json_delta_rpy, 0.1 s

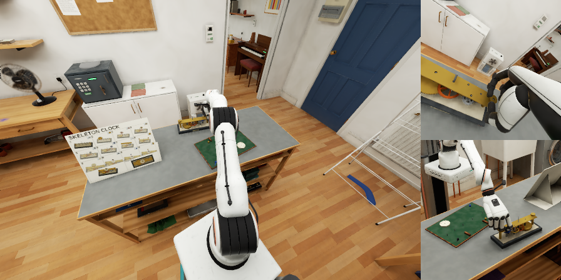R 833 -351 82, 0 0 -100, 93 -36 0, 0, tips 20 49 153, 35 79 154, 9 61 96, -14 57 86, -30 57 77. Camera 11 114 783, 60 -36 -72, -52 -86 0

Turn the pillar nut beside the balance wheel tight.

{"arm": {"position": {"x": -0.3, "y": -0.8, "z": 0.3}, "rotation": {"roll": 0.0, "pitch": 0.4, "yaw": -4.5}, "index": {"index_x": 0.3, "index_y": -0.4, "index_z": -1.1}, "middle": {"middle_x": 0.0, "middle_y": 0.0, "middle_z": -1.0}, "ring": {"ring_x": 0.1, "ring_y": 0.4, "ring_z": -1.0}}}
